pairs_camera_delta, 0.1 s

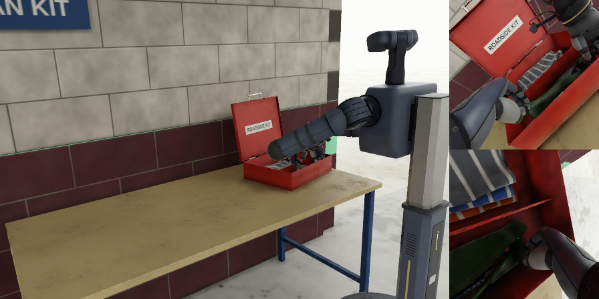R 529 101 2080, 6 93 -35, 30 32 90, 0, tips 15 41 126, 16 61 126, 7 44 75, -10 40 66, -21 39 60. L 383 72 1903, -9 89 45, 52 43 -74, 0, tips 16 -44 122, 20 -58 125, 4 -56 124, -13 -53 122, -28 -54 109. Base. Camera 697, -4 -97 -25

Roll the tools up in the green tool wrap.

R: position x=+0 y=+1 z=+0 rotation rx=+0.0 ry=-0.1 rz=+0.0 grip=+1 thumb thumb_x=+0 thumb_y=+6 thumb_z=-2 index index_x=+1 index_y=-5 index_z=-1 middle middle_x=+0 middle_y=+0 middle_z=-1 ring ring_x=+0 ring_y=+0 ring_z=+0 little little_x=+0 little_y=+0 little_z=-1 | L: position x=+0 y=+0 z=+0 thumb thumb_x=+0 thumb_y=-9 thumb_z=-4 index index_x=+0 index_y=+9 index_z=-3 middle middle_x=+0 middle_y=+2 middle_z=-1 ring ring_x=+0 ring_y=-1 ring_z=+0 little little_x=+0 little_y=+0 little_z=+0 | base forward=+0 left=+0 turn_left=+0.0
